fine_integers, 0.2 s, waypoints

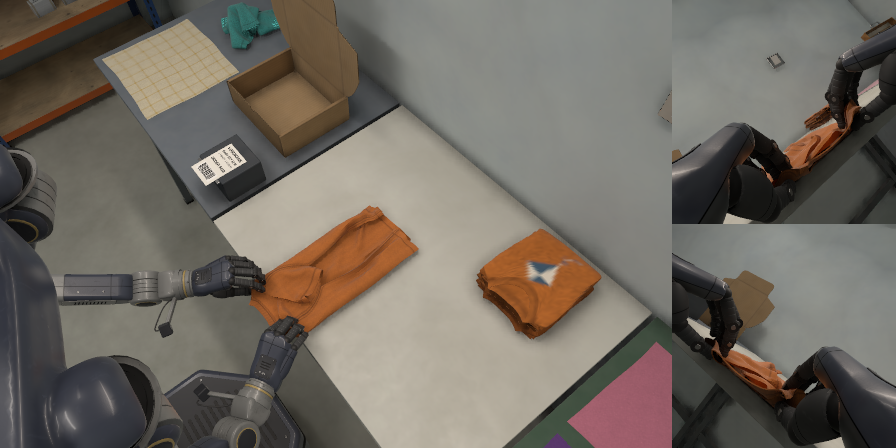R 337 -60 11, 66 39 -64, 55 32 77, 0, tips 15 46 120, 16 61 125, 4 60 124, -13 56 122, -27 57 109. L 338 63 9, 66 -38 -65, -56 32 -76, 2, tips 16 -43 121, 21 -58 124, 4 -61 124, -13 -57 122, -28 -59 110. Base. Camera 237 -507 1046, 27 48 -83, 80 -60 -8
33676,-6018,1053,12532,21834,10264,0,1467,4605,12023,1583,6075,12529,404,6021,12431,-1251,5562,12167,-2745,5728,10915,33816,6259,879,-12601,21836,-10129,162,1575,-4269,12150,2096,-5764,12434,404,-6098,12432,-1271,-5717,12188,-2767,-5932,10958,0,0,0

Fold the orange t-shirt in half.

33570,-6109,1049,12579,21880,10180,0,2058,7633,10099,1959,3322,11328,443,4769,11930,-1252,5357,12168,-2734,5616,10914,33750,6268,1128,-12599,21831,-10133,0,1676,-4971,11898,2096,-5317,12283,405,-5969,12338,-1271,-5691,12186,-2754,-5960,10959,22,1,-1
